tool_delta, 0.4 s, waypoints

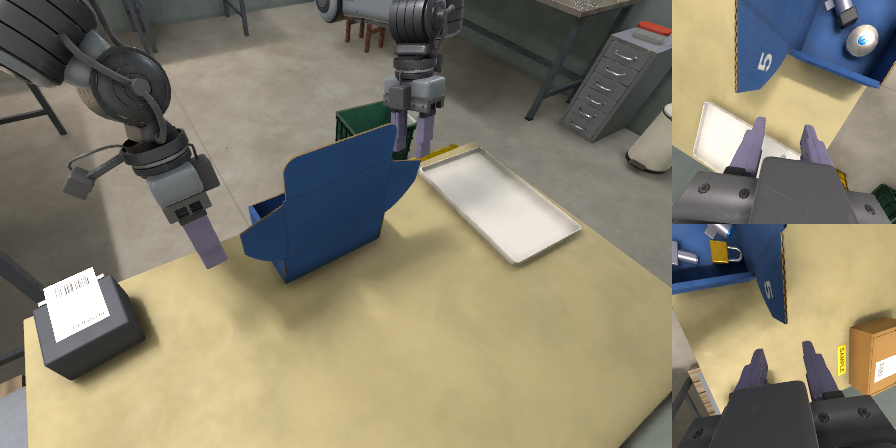R -154 380 277, 24 94 -25, 51 -34 -79, 44. L 156 395 529, 11 95 -30, -65 30 70, 44. Base. Camera 555, 3 76 65, 100 -4 0

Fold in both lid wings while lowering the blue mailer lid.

R512502501500500499500 L505454499503500519500 B500500500
